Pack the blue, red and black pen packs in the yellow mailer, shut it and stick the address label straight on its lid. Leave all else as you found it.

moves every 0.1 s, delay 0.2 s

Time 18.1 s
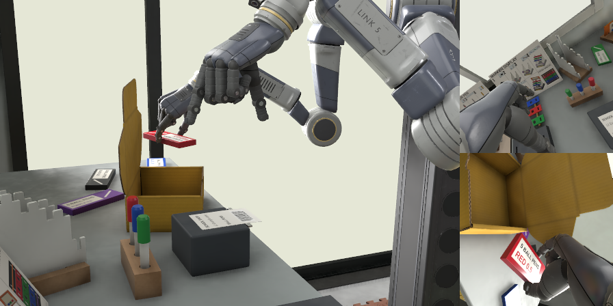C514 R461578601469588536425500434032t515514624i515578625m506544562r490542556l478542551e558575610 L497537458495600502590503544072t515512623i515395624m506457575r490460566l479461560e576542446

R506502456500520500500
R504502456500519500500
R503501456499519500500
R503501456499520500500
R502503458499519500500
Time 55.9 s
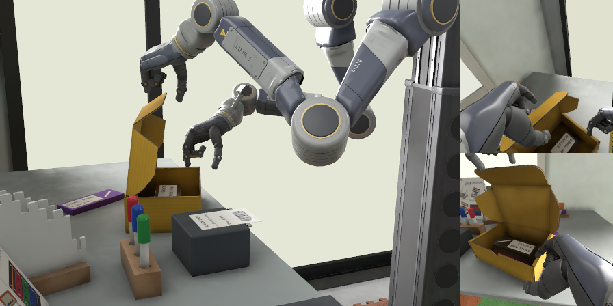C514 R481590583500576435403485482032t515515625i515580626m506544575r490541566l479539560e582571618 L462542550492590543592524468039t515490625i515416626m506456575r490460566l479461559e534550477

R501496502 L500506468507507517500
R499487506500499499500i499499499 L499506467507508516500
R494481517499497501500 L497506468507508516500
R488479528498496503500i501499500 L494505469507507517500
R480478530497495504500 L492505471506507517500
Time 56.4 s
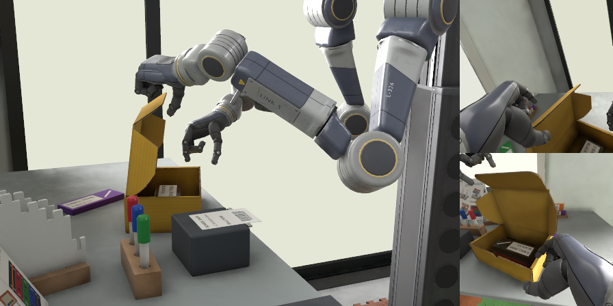C514 R481586585501576435403485481032t515515625i514580625m506544575r490541566l479539560e581572617 L461544533472577557575554463039t515490625i515416626m506456575r490460566l479461559e555563476

R472477525496494505500 L490505472506508517500
R465476513496494505500 L490509475507508517500
R461474501496494505500 L491513480507507516500
R460474493497494505500 L494518487506507515500
R463475489497494505500 L497520493506506514500
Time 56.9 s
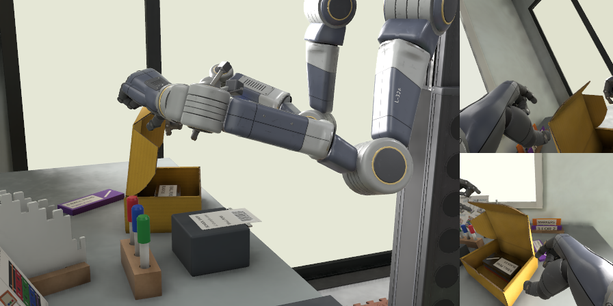C514 R466573597501571430407476473031t515515625i515579626m506544575r490541566l479539560e553575605 L455546518460558571549579463039t515490625i515416626m506456575r490460566l479461559e559565478

R471480489498496504500 L500521498504504510500
R481487492 L501520501502502506500
R492494497e486493495 L501513501
R499499499
hold
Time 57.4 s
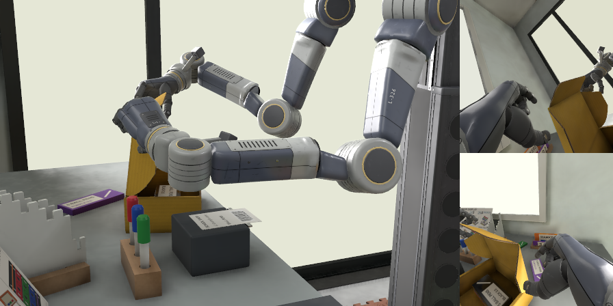C514 R450562592503569427411469467031t515515625i515579626m506544575r490541566l479539560e530568601 L454556516456544578531589467039t515490625i515416626m506456575r490460566l479461559e556566482

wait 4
R501501500
hold
hold
R499501489499498500500 L509503505500497500500
R498501479498497499500 L516506509501494501500e523512511
R500501478 L512505513
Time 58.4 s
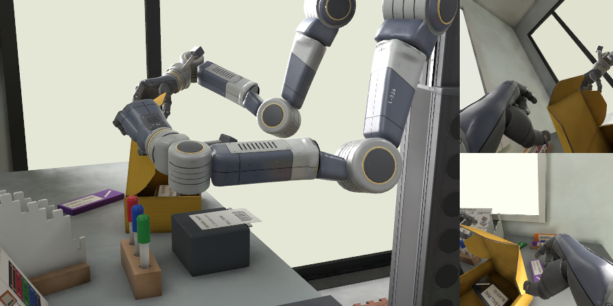C514 R450562592502569427411469468031t515515625i515579626m506544575r490541566l479539560e530568600 L454556516456544578531589467039t515490625i515416626m506456575r490460566l479461559e556566482

R502501482499499500500 L504503515
R504501482 L500504518500500500500
R504501481500500501500t500499499 L499505520
R505502483500499501500 L499504517
R505502488 L501504514t500500499
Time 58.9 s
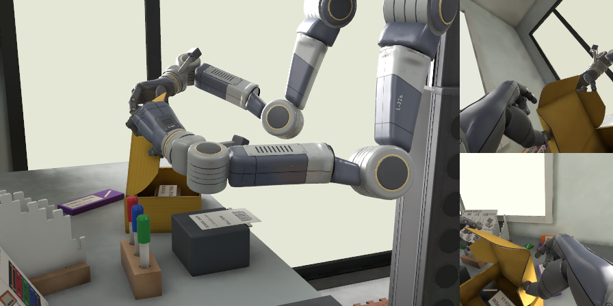C514 R450562581505567426412469465032t515514625i515579626m506544575r490541566l479539560e532569598 L457558523451543576532590469040t515490625i515416626m506456575r490460566l479461559e563570487

R507503494499500503500 L506505508500500502500t500496500i500504500m500500499r500500499
R510505498498500505500t501501500 L511506504500500504500t501491499i501509499m500500497r500500497l500500498
R514508500497499506500 L517508502500500507500t501487499i501513499
R517511502497499507500t502502500 L522511502500501508500t501491500i501509500m500500497r500500497l501500497
R518513502497499508500 L523514501500504508500t501493500i501509500m500500497r500500497
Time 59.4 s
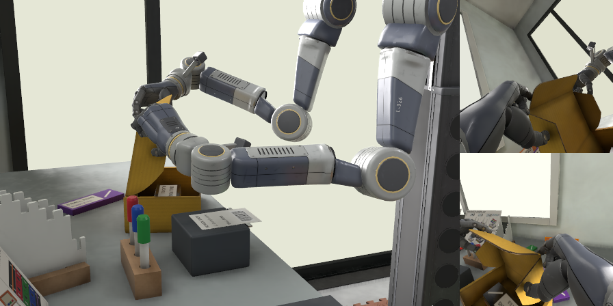C514 R453563576503567426413465465033t514513624i515579626m506544575r490541566l479539560e539571598 L459560528450542576530590469038t514489624i515416625m506456574r490460565l479461559e565571490

R517515501497498508500 L522516500500507508500t501499500i500505500m500500497r500500497l501499498
R515516500496498508500 L520519500499511506500t501501500i500504500m500500497r500500497l500499498
R513515502496498507500t502502501 L518520499498515504500t501502500i500502500r500499498
R509508510498499504500 L516519498493519501500t501503500r499499500
R505498517 L514517497489520499500i500502500m500500501l500500501e477488474
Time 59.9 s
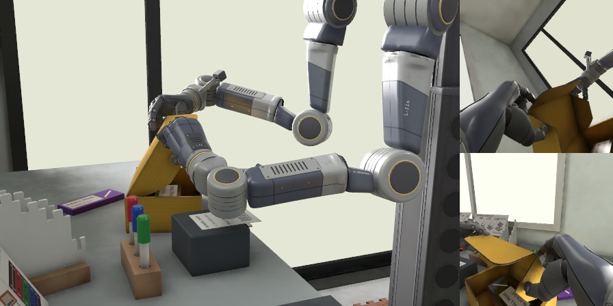C514 R461570576496562422420451465032t515514624i515579626m506544575r490541566l479539560e552574603 L471566529452535580513594467028t514481624i515420625m506456569r490460561l479460555e570573494

R504487517502502499500 L512516498491515499500t501502500m500500502r500500502l500500502
R506480511505504497500 L511515499494509498500i500502500m500500503r500500502l500501502
R509473503509507495500t499499500 L509509500496503496500i501502500r500500502l500501502
R511471494512509493500 L505502499497498493500m500500502r500500502
R512476482512510492500 L504500500498496489500t501506501i501497500m500500504r500500502l501501502
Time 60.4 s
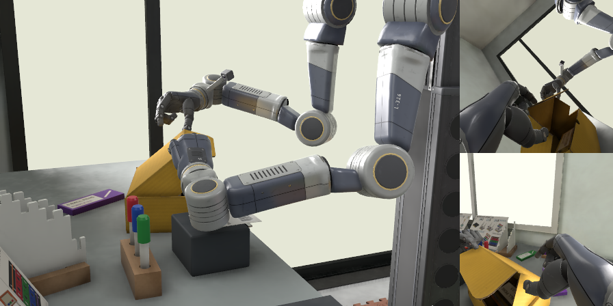C514 R464568583494562422421449465030t516516625i515579626m506544575r490541566l479539560e554574604 L478575528474545586502589454033t514485624i514418626m506456569r490460561l478460556e562569485

R512484472512510492500 L504499500498495487500t500506500r500500502l501500502
R511493465512510493500 L504498500497494486500r500500502
R511500461512510493500 L504498500496494486500r500500502l500500501
R512504458513510492500 L504498500497495486500l500500501
R511505458513511492500 L504498500497495486500
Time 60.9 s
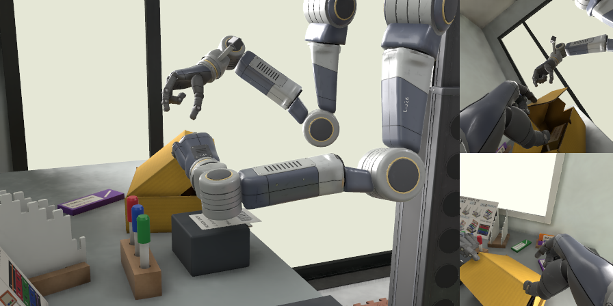C514 R470556573491580441409469472031t515515625i515579626m506544575r490541566l479539560e557575605 L482575528480554581523583450040t515490624i515414626m506457574r490460565l479461559e568571488

R510506458513511493500e482495471 L504498501497494486500
R510507458512511493500 L504498501497494486500i499502499
R510507460512510493500 L504498501497495486500
R508507466512510493500 L503497501497495486500i499503499
R507509474508507495500 L503497501497495486500i500504500
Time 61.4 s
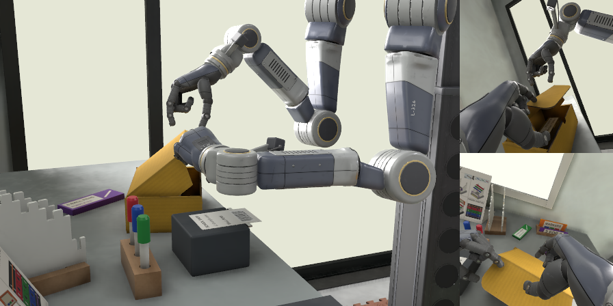C514 R476559550495593463402488485031t515515625i515579626m506544575r490541566l479539560e553573597 L484574528488564576549570449041t515491624i515414625m506456574r490460566l479461560e573573492

R505510483504503498500 L503498501496495486500
R503507492 L502497502496494487500i500504501
L502497502497494487500i500504501
R500501501500500500500 L502498502498496489500
L502499501498497492500
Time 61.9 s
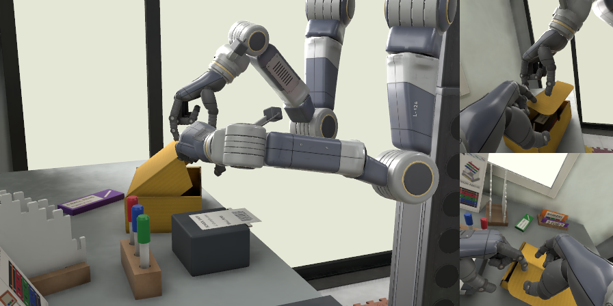C514 R479563538499597476400497494031t515515625i515579626m506544575r490541566l479539560e549571588 L486572528498570571570552451040t515491624i515415625m506456574r490460566l479461560e575573493

hold
R501501501 Li499502500
L500501501500500499500
hold
hold
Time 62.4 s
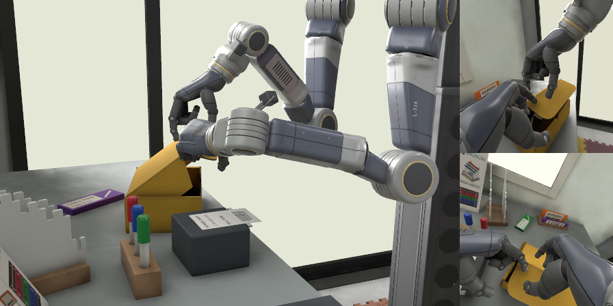C514 R479563538499597476400497494031t515515625i515579626m506544575r490541566l479539560e549571588 L486571528503572570578541454040t515491624i515416626m506456574r490460566l479461560e575573493

R501504501500501503500 Li499501500
R502507500500501505500
R503509500499501507500 Li499500499
R503510501499501507500
R503511501499500505500
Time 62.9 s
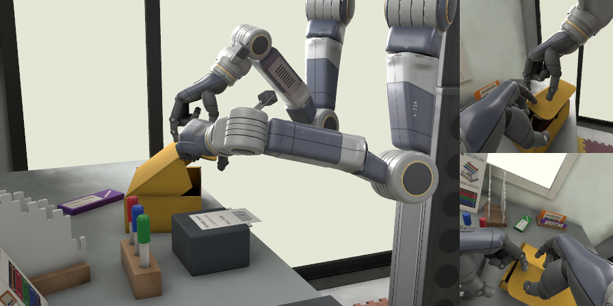C514 R479564538495597476400494495031t515515625i515579626m506544575r490541566l479539560e551572590 L486571528504572570579541454039t515491624i515417626m506456574r490460566l479461560e575573492

R502511500 L501500500499500501500t500496500i500505500e498498492
R501507500 L500494496496501502500t501494500i501507500m500500499r500500499
R500503500 L497489491493502503500t501479498i502521498m500500497r500500497l500500498
L487490489491503505500t503465492i504534491l501500497
L476495489489503507500t500503501i500495501m500500501r500500501l500500501
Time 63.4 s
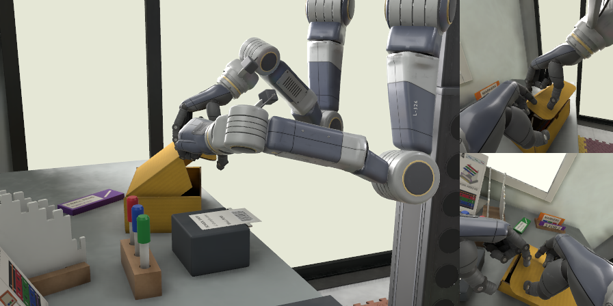C514 R480569538488596475401486495031t515515625i515579626m506544575r490541566l479539560e555574597 L486570527503573568578541452035t515488624i515421625m506456574r490460566l479461560e574573490

Rt500499499 L468504492487504508500t499515502l500500502
L463513497485504508500i498478504
L462520502484504509500
L463524505484504510500
L464526507484504510500
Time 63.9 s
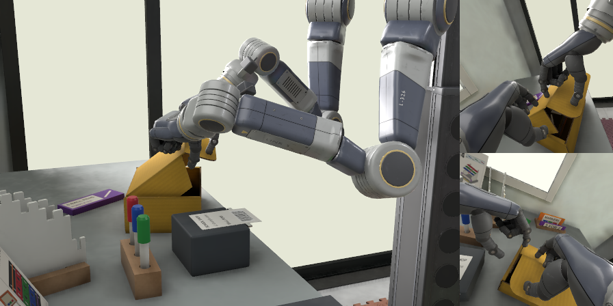C514 R479569538488596475401486495032t515514624i515579626m506544575r490541566l479539560e555574597 L472570522498587550569537439029t515483624i515423625m506456574r490460566l478461560e561566478

L465526507484504509500
L467526506485504509500
L471526505487503508500
Rt500500501 L482526505491502505500
R502502501500500501500 L493526505496501503500e495498502
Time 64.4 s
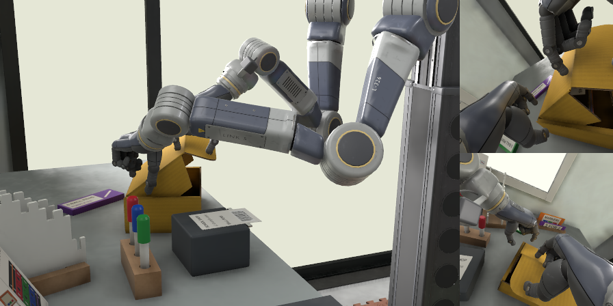C514 R479569538488596475401486495032t515514624i515579626m506544575r490541566l479539560e555574597 L452584524485596524558528423032t515486624i515421625m506456574r490460566l478461560e546559477

R503504500500500504500 L502520504
R504508500499500508500 L508514503
R504511501498500513500 L507507503
R503513502498500517500t500501500
R501513501498500517500
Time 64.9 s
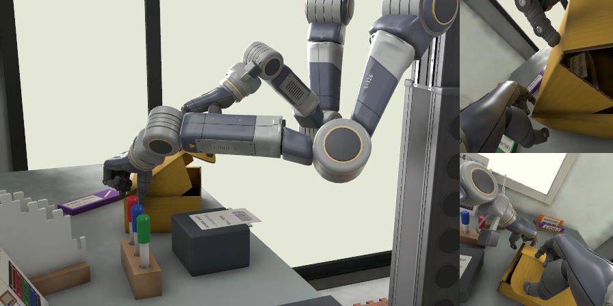C514 R480570538482595475402481495032t515514625i515579626m506544575r490541566l479539560e557574601 L448595525481597517555525420032t515486624i515421625m506456574r490460566l478461560e545559479

R497512500498500514500
R492510499
R488509500500500500500
R485508500501500494500t500503499
R485507499501500491500
